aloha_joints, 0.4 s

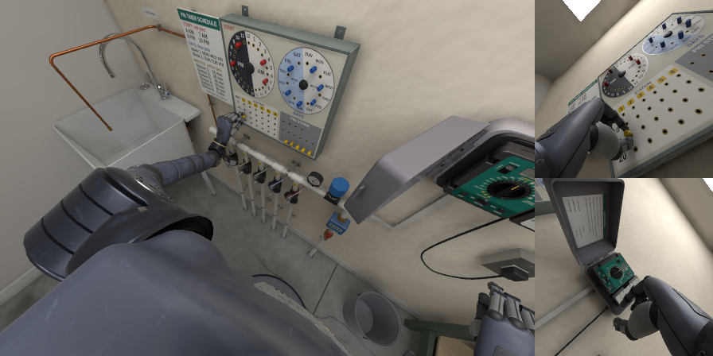R joints -49 29 11 133 43 23 -37, 384 -310 1084, 94 -13 -32, 35 31 88, 11, tips 15 28 125, 16 64 125, 6 44 75, -10 40 66, -21 39 60. L joints 13 51 -35 57 56 71 9, 575 513 1036, 100 -2 0, 0 0 -100, 3, tips 15 -33 124, 16 -57 126, 6 -45 63, -10 -42 56, -22 -42 51. Torso joints 816. Base. Head 36 55. Camera 107 42 1517, 46 34 -82, 59 -81 0
[0.222, 0.894, -0.613, 0.990, 0.970, 1.239, 0.155, 0.03, 0.015, -0.033, 0.124, 0.016, -0.057, 0.126, 0.006, -0.045, 0.063, -0.010, -0.042, 0.056, -0.022, -0.042, 0.051, -0.861, 0.499, 0.190, 2.316, 0.745, 0.410, -0.645, 0.11, 0.015, 0.028, 0.125, 0.016, 0.064, 0.125, 0.006, 0.044, 0.075, -0.010, 0.040, 0.066, -0.021, 0.039, 0.060, 0.816, 0.000, 0.000, 0.000, 0.627, 0.961]

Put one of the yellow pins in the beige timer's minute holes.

[0.224, 0.893, -0.613, 0.989, 0.970, 1.236, 0.154, 0.11, 0.015, -0.029, 0.124, 0.015, -0.065, 0.126, 0.006, -0.044, 0.068, -0.010, -0.041, 0.058, -0.022, -0.040, 0.054, -0.861, 0.499, 0.190, 2.316, 0.745, 0.410, -0.645, 0.11, 0.016, 0.029, 0.124, 0.015, 0.065, 0.125, 0.006, 0.044, 0.075, -0.010, 0.040, 0.067, -0.021, 0.040, 0.059, 0.816, 0.000, 0.000, 0.000, 0.627, 0.960]
